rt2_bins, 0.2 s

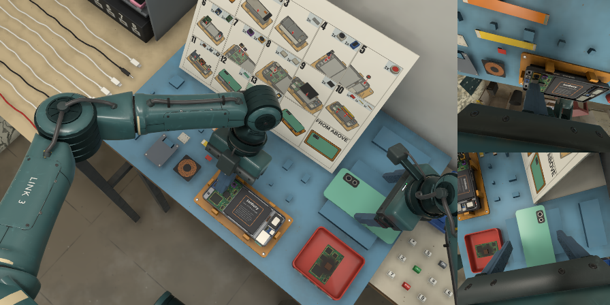R 592 -58 75, 1 34 -94, 100 0 0, 90. L 433 189 46, -50 0 -87, 0 -100 0, 0. Base. Camera 260 39 861, 27 21 -94, 63 -78 1

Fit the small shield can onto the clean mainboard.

0 128 128 128 128 128 128 45 128 128 126 128 128 128 255 128 128 128
